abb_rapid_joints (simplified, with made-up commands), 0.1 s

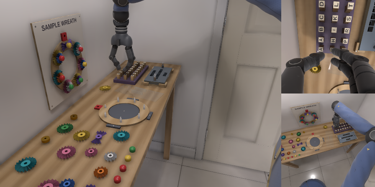R joints 119 29 -132 79 -68 30 -61, 918 -310 90, 0 2 -100, -96 -29 -1, 17, tips 0 -21 177, 15 19 178, -15 19 178. Torso joints 510. Base. Camera 218 540 478, 51 -74 -45, -83 -56 0
MoveAbsJ [119.0,29.4,-131.8,78.6,-67.9,29.8,-61.1], v10, fine, tool0;
g_MoveTo 16.6;
Set_thumb [0.0,-20.5,176.8];
Set_index [15.2,18.6,178.0];
Set_middle [-15.2,18.6,178.1];
Set_torso [510.3];
Set_base [0.0,0.0,0.0];

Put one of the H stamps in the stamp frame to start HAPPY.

MoveAbsJ [118.7,29.5,-131.7,79.0,-67.5,29.1,-60.9], v40, fine, tool0;
g_MoveTo 16.9;
Set_index [15.2,18.3,178.1];
Set_middle [-15.2,18.4,178.1];
Set_base [-0.1,0.1,0.0];
